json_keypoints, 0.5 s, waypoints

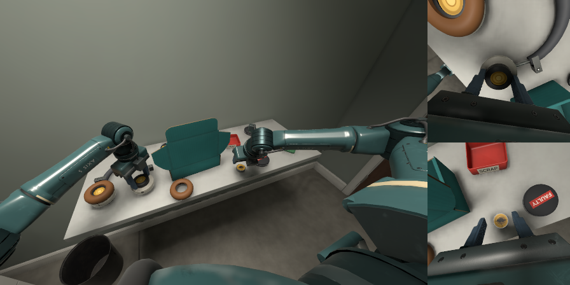R 474 -319 58, 49 -10 -86, -21 -98 0, 56. L 544 80 48, 1 -1 -100, 73 -68 1, 55. Base. Head -23 38. Camera 109 -34 498, 73 -31 -61, -39 -92 0
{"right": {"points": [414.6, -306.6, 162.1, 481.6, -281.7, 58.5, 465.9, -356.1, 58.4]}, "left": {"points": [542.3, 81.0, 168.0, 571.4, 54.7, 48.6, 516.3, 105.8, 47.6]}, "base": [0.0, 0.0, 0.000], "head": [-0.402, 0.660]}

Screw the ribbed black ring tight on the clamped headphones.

{"right": {"points": [414.4, -306.4, 162.0, 481.5, -281.7, 58.5, 465.8, -356.1, 58.4]}, "left": {"points": [541.9, 80.9, 168.1, 537.0, 46.9, 48.1, 548.9, 114.3, 48.0]}}
